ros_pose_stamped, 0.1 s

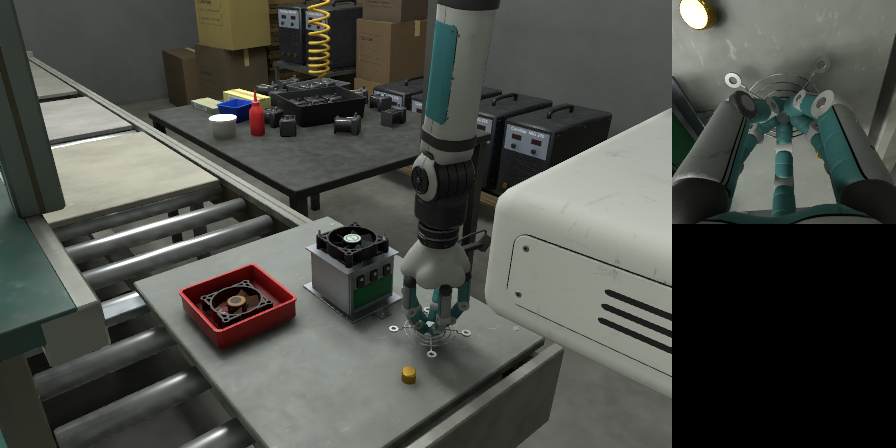R 447 -134 39, 0 0 -100, -37 93 0, 12, tips 0 -14 147, 13 -4 145, 9 11 147, -9 12 147, -14 -5 147. Base. Camera 28 452 566, 66 -60 -44, -68 -73 -1
pose: {position: {x: 0.4466, y: -0.1339, z: 0.0385}, orientation: {x: 0.191, y: -0.982, z: 0.001, w: 0.001}}
gripper: {position: 0.0125}
thumb: {thumb_x: 0.0000, thumb_y: -0.0138, thumb_z: 0.1466}
index: {index_x: 0.0128, index_y: -0.0042, index_z: 0.1448}
middle: {middle_x: 0.0092, middle_y: 0.0108, middle_z: 0.1467}
ring: {ring_x: -0.0085, ring_y: 0.0121, ring_z: 0.1473}
little: {little_x: -0.0138, little_y: -0.0046, little_z: 0.1468}
base: {forward: 0.0000, left: 0.0000, turn_left: 0.000}

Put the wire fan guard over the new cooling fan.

pose: {position: {x: 0.4518, y: -0.1340, z: 0.0848}, orientation: {x: 0.191, y: -0.982, z: 0.000, w: 0.001}}
gripper: {position: 0.0006}
thumb: {thumb_x: 0.0000, thumb_y: -0.0028, thumb_z: 0.1409}
index: {index_x: 0.0013, index_y: -0.0002, index_z: 0.1382}
middle: {middle_x: -0.0012, middle_y: -0.0016, middle_z: 0.1373}
ring: {ring_x: 0.0020, ring_y: -0.0027, ring_z: 0.1367}
little: {little_x: 0.0022, little_y: 0.0007, little_z: 0.1377}
base: {forward: 0.0000, left: -0.0001, turn_left: 0.000}
